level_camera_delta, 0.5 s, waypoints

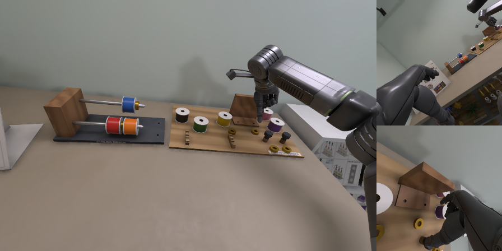R 320 288 521, 27 93 -23, 47 8 88, 61, tips 15 -5 124, 15 98 125, 6 44 74, -9 40 66, -22 39 59. L -323 107 -179, 2 87 50, -3 50 -87, 96, tips 15 12 123, 21 -106 124, 4 -106 125, -13 -107 122, -28 -104 102. Base. Head -24 20. Camera 1174, 7 59 81, 99 -13 0

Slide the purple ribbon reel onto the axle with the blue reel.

R594512525498504479499t500501500i500499500m500500499r500500500l500500500 L500500500 B500500500
